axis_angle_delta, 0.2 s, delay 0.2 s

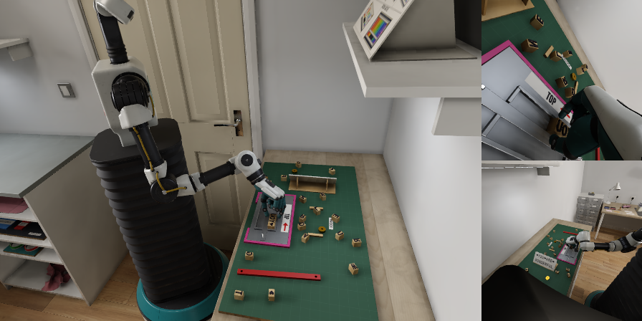R 405 -422 45, -18 -29 -94, 83 -55 1, 17, tips 15 24 124, 15 69 125, 7 44 70, -10 40 62, -21 39 56. Base. Camera 118 -1195 789, 20 83 -52, 96 -28 -9

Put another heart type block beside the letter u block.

position: -0.9 -2.0 2.2; rotation: 0.19 -0.10 -0.98 6.3; gripper: 1.8; thumb: -0.1 -0.1 0.0; index: 0.0 0.0 0.0; middle: 0.0 0.0 0.3; ring: 0.0 0.0 0.3; little: 0.0 0.0 0.3
base: 0.0 0.0 0.0
